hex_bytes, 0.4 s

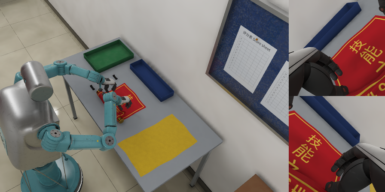R -63 1485 1128, 2 100 2, 82 -3 57, 25, tips 15 27 125, 21 66 126, 4 66 126. L -169 1486 1278, 2 100 1, -82 2 -56, 25, tips 15 -27 124, 21 -67 125, 4 -67 125. Base. Camera 2324, 4 77 64, 100 -5 0

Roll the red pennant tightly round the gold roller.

7F56826F4549803800BD88008008008008008008008008007FB9726F4ABD7F97FFBD1800800800800800800800800800800800800
